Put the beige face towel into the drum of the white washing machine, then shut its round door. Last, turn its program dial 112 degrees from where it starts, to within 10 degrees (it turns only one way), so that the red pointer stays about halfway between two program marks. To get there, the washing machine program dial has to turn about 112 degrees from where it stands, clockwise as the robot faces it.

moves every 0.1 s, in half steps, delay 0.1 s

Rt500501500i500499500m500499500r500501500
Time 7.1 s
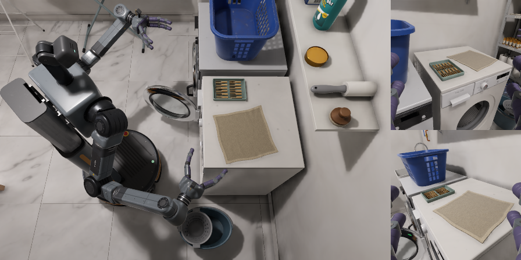C566 R510792339552507585585508447151t522413676i522587676m478587676r478413676e381822322 L448787524584507446446495416151t522588676i522412676m478412676r478588676e322831496

R507508512499504502500t500509500i500491500m500491500r500509500
R515520532499510504500t500512500i500488500m500488500r500512500
R527534554498518506500t500511500i500489500m500489500r500511500
R539548572497526510500t500507499i500490499m500490499r500510499
R546552583497530511500t500505500i500489500m500489500r500511500
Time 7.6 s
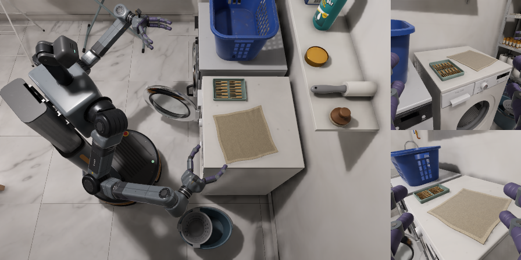C566 R515798348560510579579511439129t522426676i522574676m478574676r478426676e378823326 L448787524584507446446495416151t522588676i522412676m478412676r478588676e322831496

R550552584497530511500t500505500i500489500m500489500r500511500
R548546575497528511500t500507500i500488500m500488500r500512500e483496509
R543540565495524511500t500508500i500489500m500489500r500511500e490486484
R539536558495522511500t500508500i500489500m500489500r500511500e505492483
R539530551492520512500t500508500i500488500m500488500r500512500e522510496
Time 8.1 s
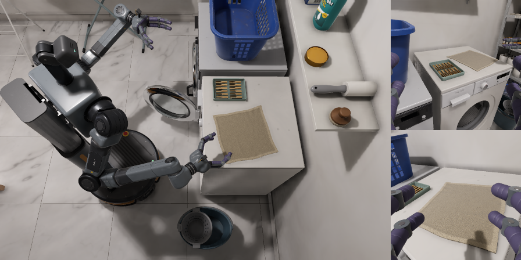C566 R529811368576519562560516422101t522436676i522557676m478557676r478443676e373823330 L448787524584507446446495416151t522588676i522412676m478412676r478588676e322831496

R538524547489518515500t500509500i500488500m500488500r500512500e540526512
R540522546488516519500t500509500i500495500m500495500r500505500
R546524547487518521500t500509500i500495500m500495500r500505500
R554526550485520523500t500510500
R562524550484522524500t500503500i500493499m500493499r500507499
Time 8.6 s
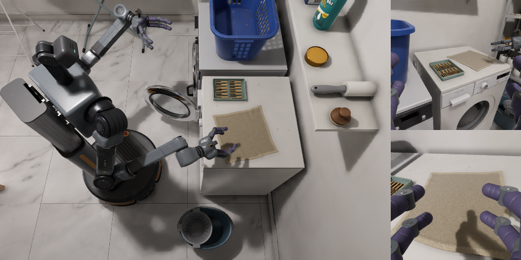C566 R540819380580538547544516412075t522450676i522545676m478545676r478455676e385830334 L448787524584507446446495416151t522588676i522412676m478412676r478588676e322831497

R570522551484522526500t500501500i500499500m500499500r500501500
R573524549482522526500t500503500i500497500m500497500r500503500
R573530547482522526500t500511498i500488498m500488498r500512498
R568538546484522526500t500504500i500502500m500502500r500498500e616498544
R560546543484522526500e604490544
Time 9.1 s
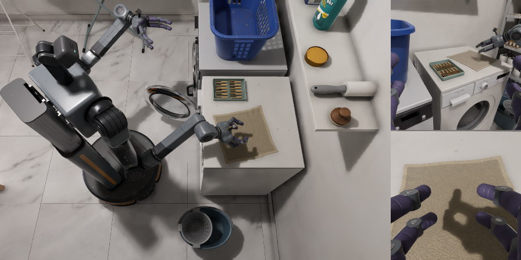C566 R560827393575563523522510403056t522460675i522535675m478535675r478465675e418838347 L448787524584507446446495416151t522588676i522412676m478412676r478588676e322831497

R548548535485520523500t500497501e581490541
R534544527488516517500
R521536519492512512500i500501500m500501500r500499500
R511524512493508508500
R505514506
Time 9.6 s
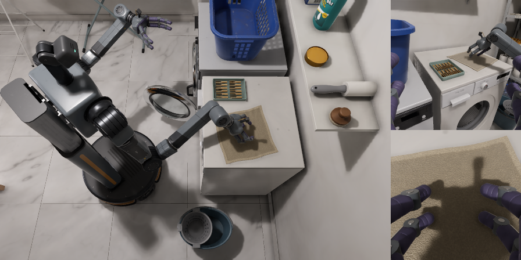C566 R570839400564576504505501400066t522458676i522543676m478543676r478457676e438836358 L448787524584507446446495416151t522588676i522412676m478412676r478588676e322831496

R501504502499500502500
hold
hold
hold
R500502500
R500506500
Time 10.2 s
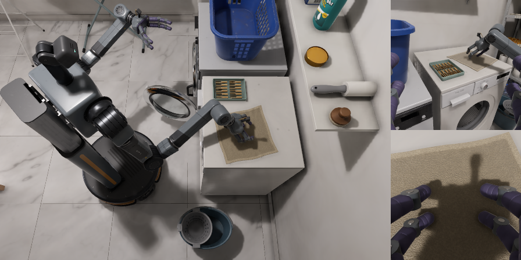C566 R570840401563577503505500400066t522458676i522543676m478543676r478457676e440835359 L448787524584507446446495416151t522588676i522412676m478412676r478588676e322831496

R498508499
hold
hold
R501500498
R500502500
R500502500
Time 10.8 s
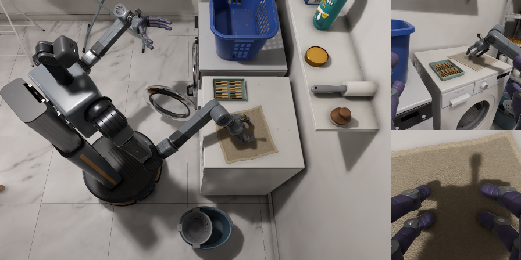C566 R570842401563577503505500400066t522458676i522543676m478543676r478457676e439836359 L448787524584507446446495416151t522588676i522412676m478412676r478588676e322831496

R500502500
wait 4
R500502500
hold
R500502500
R500502500
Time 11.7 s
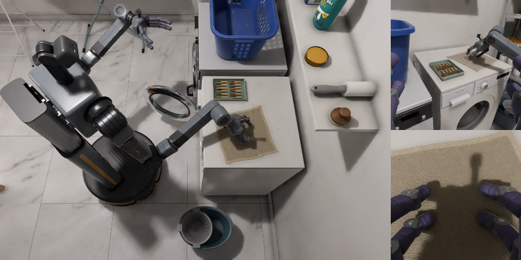C566 R570842401563577503505500400066t522458676i522543676m478543676r478457676e439836359 L448787524584507446446495416151t522588676i522412676m478412676r478588676e322831496

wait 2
Rt500505500i500495500m500495500r500505500
hold
Rt500505500i500495500m500495500r500505500
Rt500505500i500495500m500495500r500505500
Rt500505500i500495500m500495500r500505500
Rt500505500i500495500m500495500r500505500
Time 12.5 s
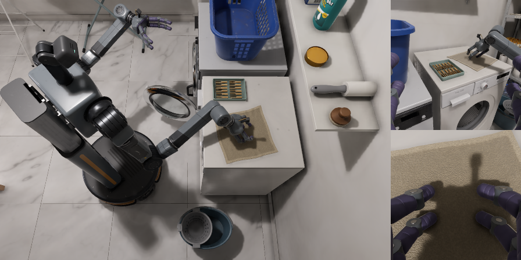C566 R570842401563577503505500400055t522464676i522537676m478538676r478462676e439836359 L448787524584507446446495416151t522588676i522412676m478412676r478588676e322831496

Rt500505500i500495500m500495500r500505500
Rt500505500i500495500m500495500r500505500
Rt500505500i500495500m500495500r500505500
Rt500505500i500495500m500495500r500505500
Rt500505500i500495500m500495500r500505500
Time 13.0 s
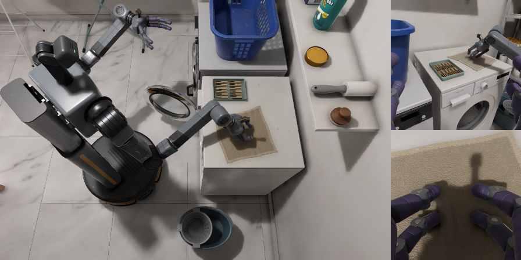C566 R570842401563577503505500400039t522472676i522530676m478532676r478468676e439836359 L448787524584507446446495416151t522588676i522412676m478412676r478588676e322831496

Rt500505500i500495500m500495500r500505500
Rt500505500i500495500m500495500r500505500
Rt500505500i500495500m500495500r500505500
Rt500505500i500495500m500495500r500505500
Rt500505500i500495500m500495500r500505500
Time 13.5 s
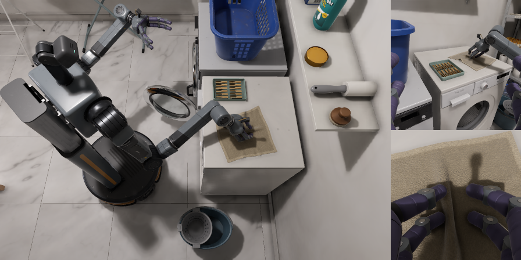C566 R570842401563577503505500400023t522480676i522523676m478526676r478474676e439836359 L448787524584507446446495416151t522588676i522412676m478412676r478588676e322831496

Rt500505500i500495500m500495500r500505500
Rt500505500i500495500m500495500r500505500
Rt500505500i500495500m500495500r500505500
Rt500505500i500495500m500495500r500505500
Rt500505500i500495500m500494500r500505500
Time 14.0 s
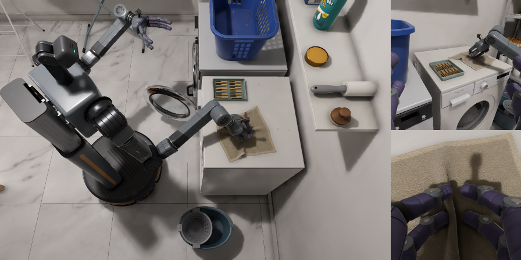C566 R570842401563577503505500400008t522488676i522515676m478519676r478481676e439836359 L448787524584507446446495416151t522588676i522412676m478412676r478588676e322831496

Rt500505500i500495500m500494500r500506500
Rt500505500i500495500m500494500r500506500
Rt500505500i500495500m500494500r500506500
R500504500t500505499i500494499m500494499r500506499
Ri500493499m500493499r500507499
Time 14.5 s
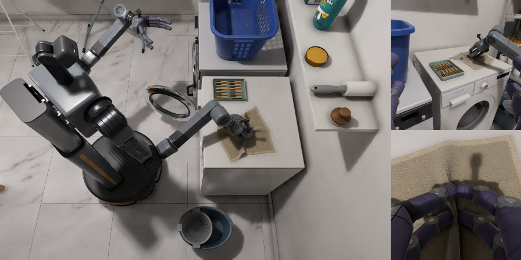C566 R570842401563577503505500400000t522494677i522510677m478513677r478487677e439836359 L448787524584507446446495416151t522588676i522412676m478412676r478588676e322831496

Rt500504499i500492499m500497499r500503499
Rt500504498i500495498m500495498r500504498
R502504501t500511495i500486493m500486494r500514494
Rt500519490i500475486m500475488r500525488
Rt500526485i500464478m500465480r500535480
Rm500465480r500535480
R500494500
R498482501501500498500
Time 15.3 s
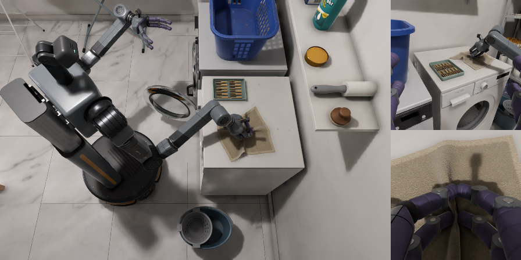C566 R570842401563577503505500400000t522496676i522509677m478511676r478489676e439836359 L448787524584507446446495416151t522588676i522412676m478412676r478588676e322831496

R496466501
R491446502499502496500
R486426506500502494500e515494505
R476410510500502494500e519492506
R465402512500502494500e518494510
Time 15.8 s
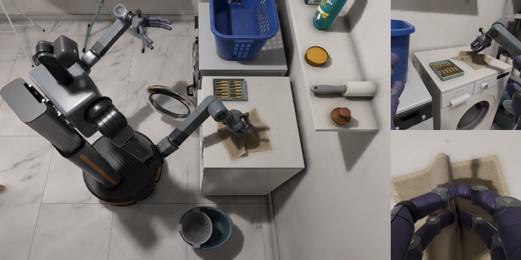C566 R567828402566575502504500400000t522496676i522509677m478511676r478489676e441835360 L448787524584507446446495416151t522588676i522412676m478412676r478588676e322831496

R451406518500502494500e513496512
R438418525500502494500e505500512
R424434529502502494500e495504511
R412452534501500496500e483508509
R405470536499500496500e472512504
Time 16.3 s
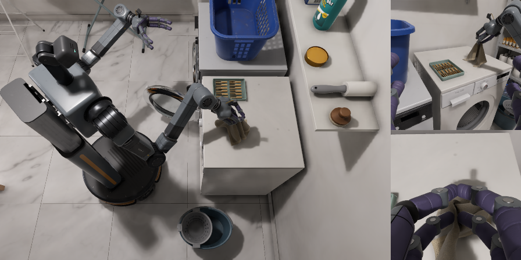C566 R551806408571570502502500400000t522496676i522509677m478511676r478489676e442835363 L448787524584507446446495416151t522588676i522412676m478412676r478588676e322831496

R400488539499502496500e461514499
R398504540501502496500e452516492
R400514539501502496500e446514486
R400524539e430516496
R400528539499500498500e404520521
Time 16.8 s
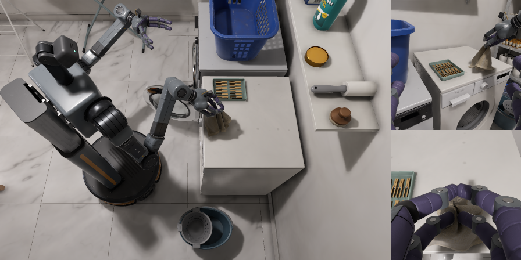C566 R524805418574567501501500400000t522496676i522509677m478511676r478489676e431838361 L448787524584507446446495416151t522588676i522412676m478412676r478588676e322831497

R399528538499502496500e378520538
R398526540499502496500e363510538
R400526539499502496500e373498518
R405524536501502496500
R415524533501500496500
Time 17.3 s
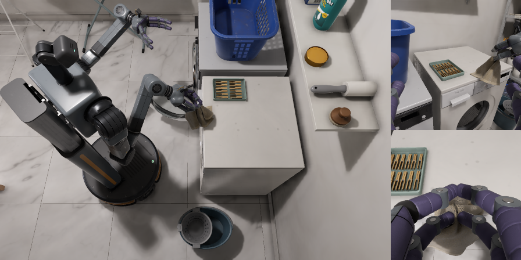C566 R497812428577564500500500400000t522496676i522509677m478511676r478489676e400841367 L447787524584507446446495416151t522588676i522412676m478412676r478588676e322831497

R429522529
R441518524501500498500
R457512516
R481508509e500498492
R498502501
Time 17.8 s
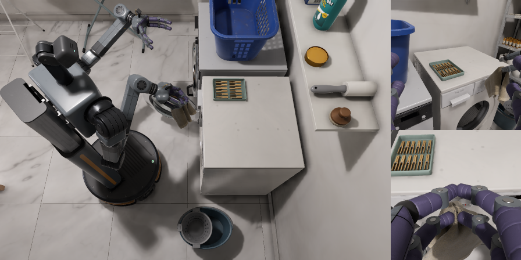C566 R480816435579561500499500400000t522496676i522509677m478511676r478489676e389839360 L447787524584507446446495416151t522588676i522412676m478412676r478588676e322831497

hold
R500500500500500500500
hold
hold
hold
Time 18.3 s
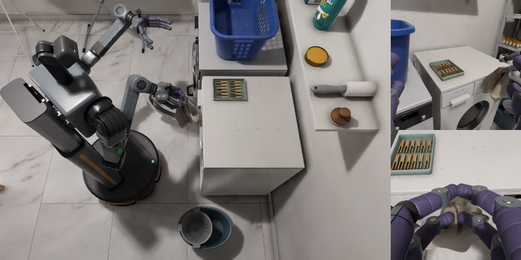C566 R480816435579562500500500400000t522496676i522509677m478511676r478489676e390839359 L448787524584507446446495416151t522588676i522412676m478412676r478588676e322831496

hold
hold
hold
hold
hold
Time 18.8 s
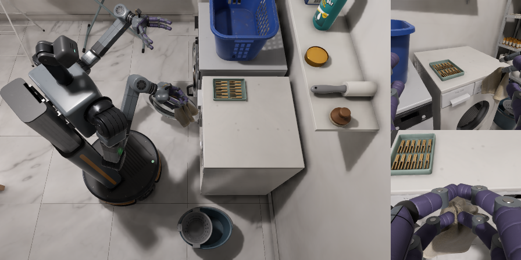C566 R480816435579562500500500400000t522496676i522509677m478511676r478489676e390839359 L448787524584507446446495416151t522588676i522412676m478412676r478588676e322831496

hold
hold
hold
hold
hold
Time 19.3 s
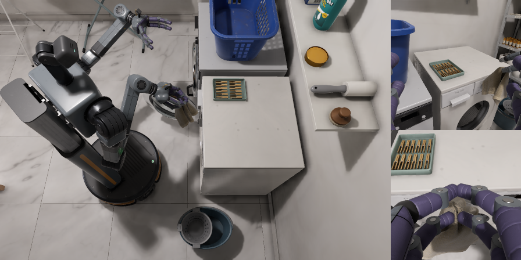C566 R480816435579562500500500400000t522496676i522509677m478511676r478489676e390839359 L448787524584507446446495416151t522588676i522412676m478412676r478588676e322831496

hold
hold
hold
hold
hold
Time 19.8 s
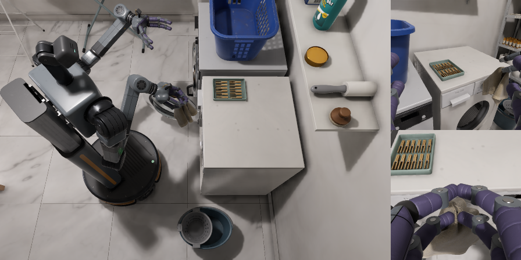C566 R480816435579562500500500400000t522496676i522509677m478511676r478489676e390839359 L448787524584507446446495416151t522588676i522412676m478412676r478588676e322831496

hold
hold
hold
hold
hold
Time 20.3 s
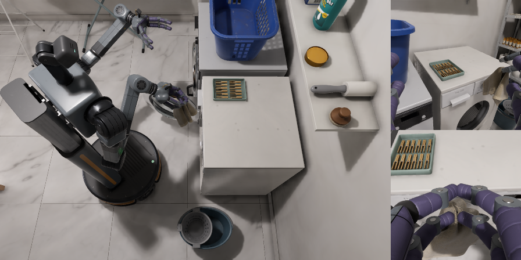C566 R480816435579562500500500400000t522496676i522509677m478511676r478489676e390839359 L448787524584507446446495416151t522588676i522412676m478412676r478588676e322831496

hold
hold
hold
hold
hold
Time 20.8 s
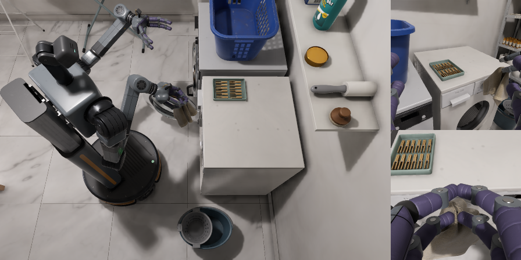C566 R480816435579562500500500400000t522496676i522509677m478511676r478489676e390839359 L448787524584507446446495416151t522588676i522412676m478412676r478588676e322831496

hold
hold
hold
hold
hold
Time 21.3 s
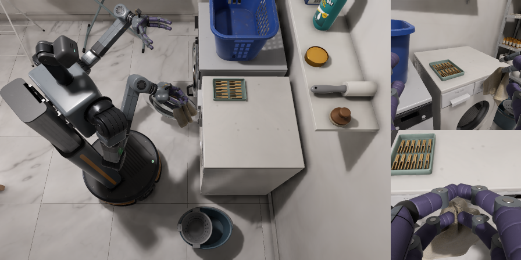C566 R480816435579562500500500400000t522496676i522509677m478511676r478489676e390839359 L448787524584507446446495416151t522588676i522412676m478412676r478588676e322831496

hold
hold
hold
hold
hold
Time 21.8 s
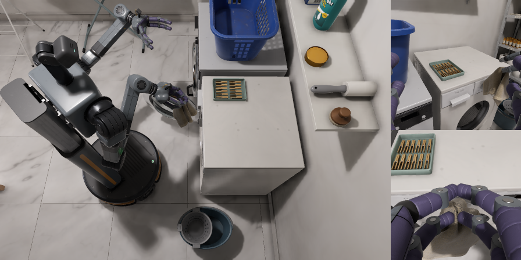C566 R480816435579562500500500400000t522496676i522509677m478511676r478489676e390839359 L448787524584507446446495416151t522588676i522412676m478412676r478588676e322831496

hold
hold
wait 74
R500504500e499506502 L500504500
R500512500e499514502 L500512500e500512500
R500520500e502520501 L500520500e500520500
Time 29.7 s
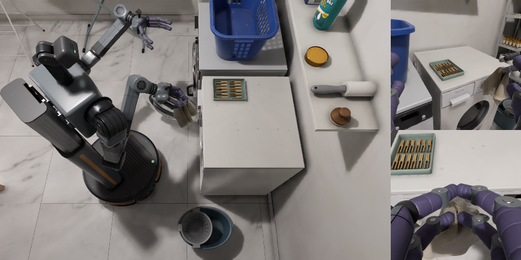C566 R480817435579562500500500400000t522496676i522509677m478511676r478489676e390839359 L448788524584507446446495416151t522588676i522412676m478412676r478588676e322831497

R500524500e502526501 L500526500e500526500
R501530498e499532502 L500532500e500532500
R501536498e499538502 L500536500e500538500
R500544500e500540500 L500542500e500542500
R500548500e499540496 L500548500e499544498
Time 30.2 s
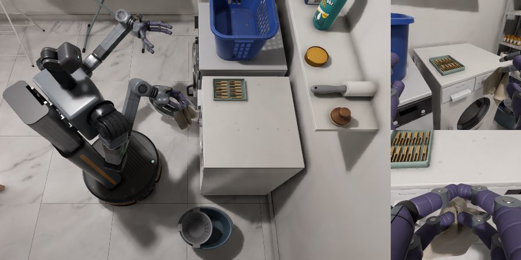C566 R480825435579562500500500400000t522496676i522509677m478511676r478489676e390847359 L448797524584507446446495416151t522588676i522412676m478412676r478588676e322839496

R500550500e498540493 L500550500e497544495
R500548500e497540495 L501546498e499542498
R498542499e500540500 L500542500e500542500
R498542499e500542500 L500542500e500542500
R500542500e499542502 L500542500e500542500
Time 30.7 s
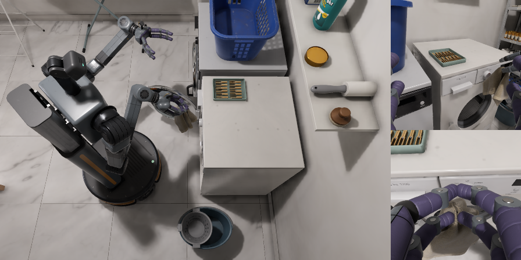C566 R480838435579562500500500400000t522496676i522509677m478511676r478489676e389858358 L448810524584507446446495416151t522588676i522412676m478412676r478588676e322851496

R500542500e499542502 L501542498e500542500
R500540500e499542502 L500542500e500542500
R500538500e501542502 L500538500e500542500
R500540500e502542501 L498540499e500540500
R501540498e499542502 L500540500e500540500
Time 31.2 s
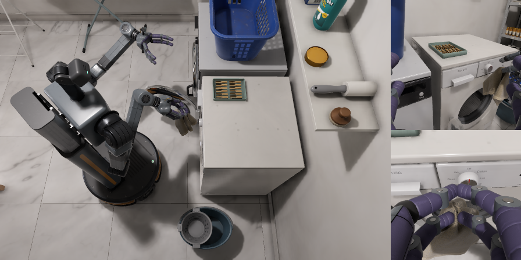C566 R480850435579562500500500400000t522496676i522509677m478511676r478489676e389870358 L448821524584507446446495416151t522588676i522412676m478412676r478588676e322862496

R501542498e500542500 L500542500e500542500
R500540500e499542502 L500540500e500542500
R500540500e501542502 L500540500e500540500
R500542500e500540500 L500542500e500540500
R500542500e500540500 L500542500e500540500
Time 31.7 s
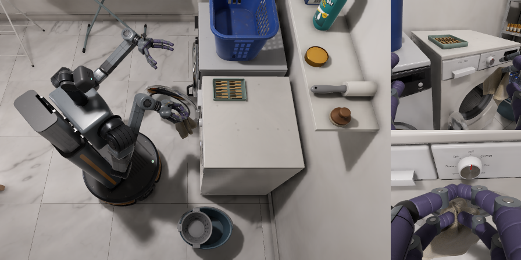C566 R480861435579562500500500400000t522496676i522509677m478511676r478489676e389881358 L448833524584507446446495416151t522588676i522412676m478412676r478588676e322874496

R500540500e499540502 L501540498e500540500
R500538500e501542502 L501538498e500540500
R498540499e500542500 L500540500e500542500
R498540499e499542502 L500540500e500542500
R500542500e500542500 L500542500e500542500
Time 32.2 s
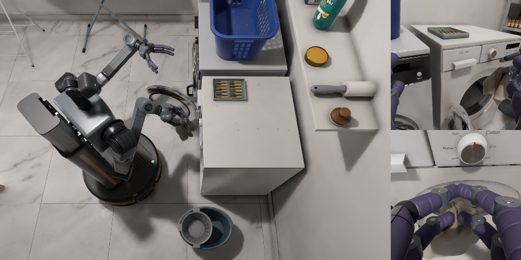C566 R480873435579562500500500400000t522496676i522509677m478511676r478489676e389893358 L448844524584507446446495416151t522588676i522412676m478412676r478588676e322885496

R500542500e501542502 L500540500e500542500
R500542500e499542502 L500542500e500542500
R500542500e500542500 L500542500e498542499
R500542500e500542500 L500544500e498542499
R500542500e500542500 L500542500e500542500
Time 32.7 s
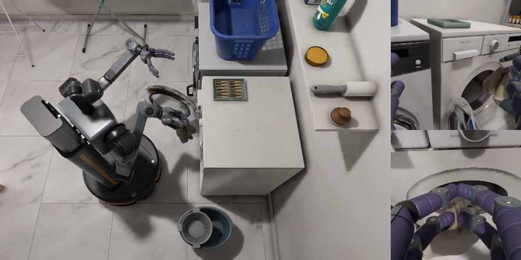C566 R480884435579562500500500400000t522496676i522509677m478511676r478489676e389904358 L448856524584507446446495416151t522588676i522412676m478412676r478588676e322897496

R500540500e499542502 L500540500e500542500
R500538500e501542502 L500538500e500542500
R501540498e499542502 L498540499e500542500
R501542498e500542500 L500542500e500542500
R500542500e500542500 L500544500e500542500
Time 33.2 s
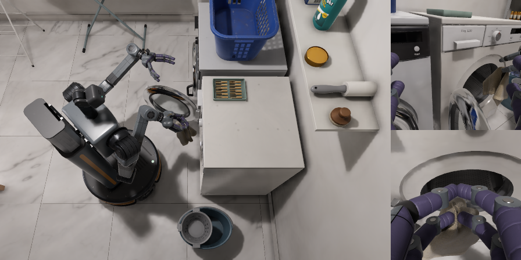C566 R480896435579562500500500400000t522496676i522509677m478511676r478489676e389916358 L448867524584507446446495416151t522588676i522412676m478412676r478588676e322908496

R500542500e500542500 L500542500e500542500
R500542500e499542502 L500540500e500542500
R500540500e501542502 L500540500e500542500
R500538500e503542505 L501538498e500540500
R498532499e502542507 L500532500e501540502
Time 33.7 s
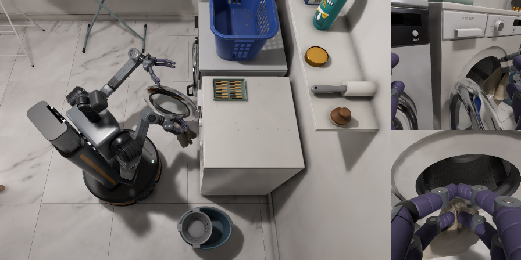C566 R481907435579562500500500400000t522496676i522509677m478511676r478489676e389928358 L448879524584507446446495416151t522588676i522412676m478412676r478588676e322920496

R498526499e503538509 L500526500e503534505
R500520500e502526507 L500520500e501524502
R502512501e501514502 L500512500e500514500
R500506500
hold
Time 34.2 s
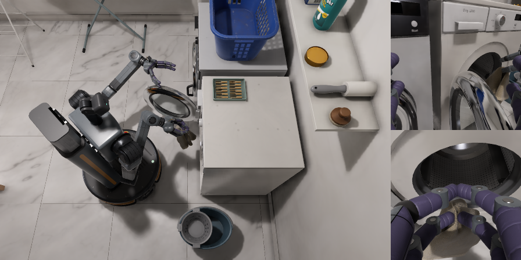C566 R480913435579562500500500400000t522496676i522509677m478511676r478489676e390936360 L448884524584507446446495416151t522588676i522412676m478412676r478588676e322928497

hold
hold
hold
hold
hold
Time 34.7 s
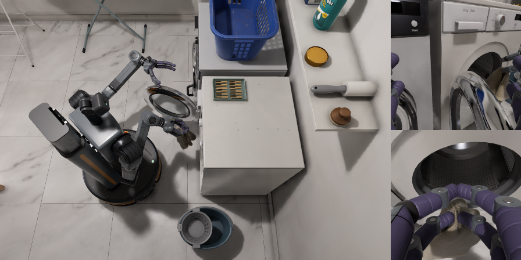C566 R480913435579562500500500400000t522496676i522509677m478511676r478489676e390936359 L448884524584507446446495416151t522588676i522412676m478412676r478588676e322928497

hold
R500524492499498496500e512494453 L498500506501498504500t500497500i500503500m500503500r500497500
R501550484500494494500e511484407 L495496515503498509500t500489500i500511500m500511500r500489500
R507572477501492490500e500468383 L493492523507496512500t500488500i500512500m500512500r500488500
R518584474502492488500e497456380 L491494531507494517500t500490500i500511500m500511500r500489500
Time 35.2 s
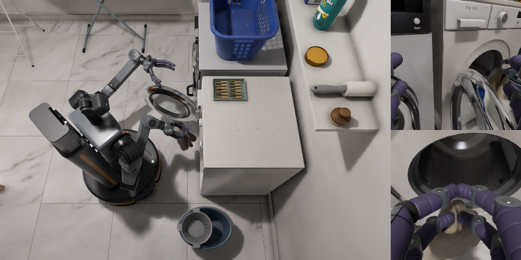C566 R481920432581559502502500400000t522496676i522509677m478511676r478489676e391935350 L447883527584512447447494415141t522580676i522420676m478420676r478580676e322927499

R535590475500490487500e492454402 L491496537509492519500t500494500i500511500m500511500r500489500
R551586478502492488500e474464442 L490496539509492519500t500495500i500511500m500511500r500489500
R568576483501496490500e476484482 L491500537509494519500t500495500i500511500m500511500r500489500
R583560488500498492500e484504518 L491506537508494521500t500493500i500511500m500511500r500489500
R596546494500500492500e497520537 L493512536508492521500t500492500i500511500m500511500r500489500
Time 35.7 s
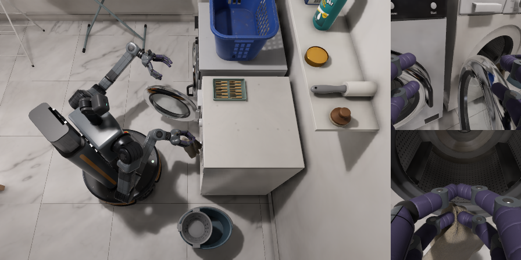C566 R495942427586550507508500400000t522496676i522509677m478511676r478489676e387926330 L444884537583531454454492411112t522569676i522437676m478437676r478563676e319919509

R599534499500502492500 L494518534509492519500t500492500i500511500m500511500r500489500
R602526502500502492500e530528547 L498526529509492519500t500492500i500512500m500512500r500488500
R606526503502500492500e527528554 L499532525509490519500t500491500i500512500m500512500r500488500
R603530504502500492500e537526551 L501538519509488519500t500491500i500512500m500512500r500488500
R601534504500500492500e532524560 L502542515507488519500t500491500i500512500m500512500r500488500
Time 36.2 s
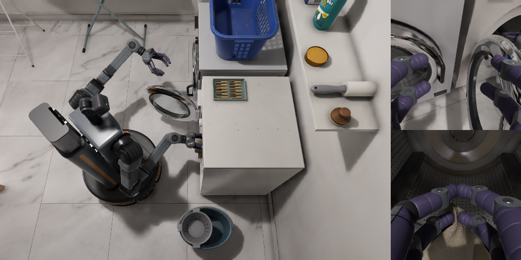C566 R522951427590543507507500400000t522496676i522509677m478511676r478489676e392932342 L443891545579549464464491407081t522555676i522455676m478455676r478545676e316912516

R599538505500500492500e532520560 L503544509507486517500t500490500i500512500m500512500r500488500
R594544506500500492500e530518568 L505546506507486517500t500488500i500512500m500512500r500488500
R584548505502500494500e522516573 L506546500507488519500t500488500i500513500m500513500r500487500
R574548506502500494500e519512568 L506544500507488519500t500488500i500513500m500513500r500487500
R559542505e517508560 L505540497508488515500t500487500i500511500m500511500r500489500
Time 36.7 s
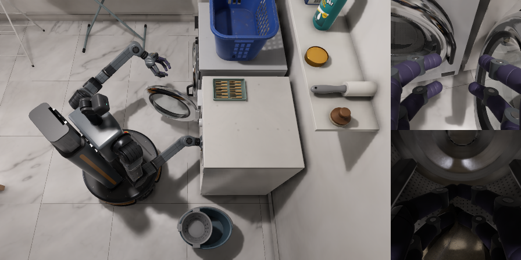C566 R548963427593537506507500400000t522496676i522509677m478511676r478489676e400938358 L445904547573564477476492403046t522538676i522473676m478473676r478527676e313910518

R544538505501500496500e514504550 L506534495507490512500t500487500i500506500m500506500r500494500
R532528505501500496500e514502531 L504526495505492512500t500487500i500504500m500504500r500496500
R522520504e514502515 L503520497503494509500t500497499i500506498m500506498r500494498
R510510501e509500505 Lt500492496i500515494m500515494r500485494
Re502500501 L500502500t500497499i500503499m500503499r500497499
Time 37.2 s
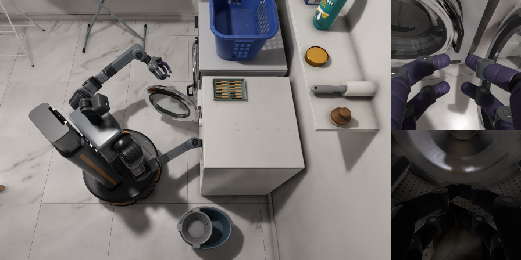C566 R557972428594535506506500400000t522496676i522509677m478511676r478489676e405939369 L446912547567573486485495401018t522522676i522484675m478484675r478516675e312909519

Lt500491498i500507497m500507497r500493497
Lt500489497i500511495m500511495r500489495
Lt500501502i500493503m500493503r500507503
Rt500523487i500466480m500467482r500533482 Lm500490504r500510504
R502496501t500508493i500483489m500483490r500518490
